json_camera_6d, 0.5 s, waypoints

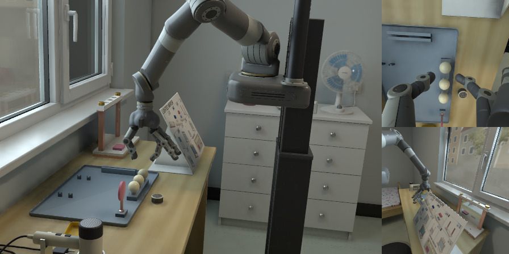R -177 104 1699, -5 97 25, 99 9 -12, 47, tips 0 -36 176, 30 125 157, 0 34 178, -30 125 157. Base. Camera 653, 5 -97 -25
{"arm": {"position": [-0.177, 0.104, 1.699], "rotation": [0.143, -0.244, 0.959, 0.988, 0.087, -0.125], "gripper": 0.047, "thumb": [0.000, -0.036, 0.176], "index": [0.030, 0.125, 0.157], "middle": [0.000, 0.034, 0.178], "ring": [-0.030, 0.125, 0.157]}, "base": [0.000, 0.000, 0.000]}

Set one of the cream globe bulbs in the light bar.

{"arm": {"position": [-0.180, 0.165, 1.713], "rotation": [0.150, -0.231, 0.961, 0.987, 0.088, -0.133], "gripper": 0.047, "thumb": [0.000, -0.036, 0.176], "index": [0.030, 0.124, 0.157], "middle": [0.000, 0.034, 0.178], "ring": [-0.030, 0.124, 0.157]}, "base": [0.000, 0.000, 0.000]}
